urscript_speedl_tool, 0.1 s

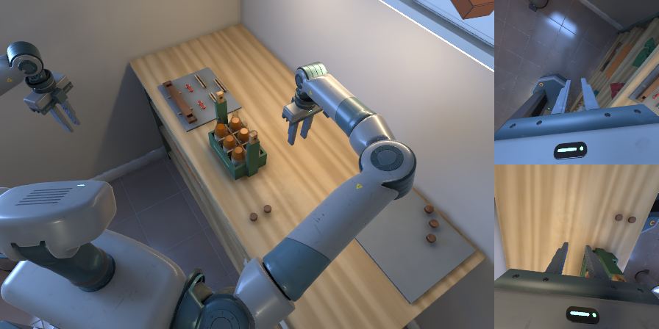R 174 814 657, 0 100 1, -85 0 -53, 42. L -577 776 678, 0 100 0, 35 0 94, 24. Base. Camera 1034, 0 83 56, 100 0 0

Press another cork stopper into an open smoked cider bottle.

speedl(in_tool([0.212, -0.105, 0.037, 0.00, 0.00, 0.00]), a=5) # right
rq_move(171) # right
speedl(in_tool([0.000, 0.000, 0.000, 0.00, 0.00, 0.00]), a=5) # left
rq_move(208) # left
set_base([0.000, 0.000, 0.00])
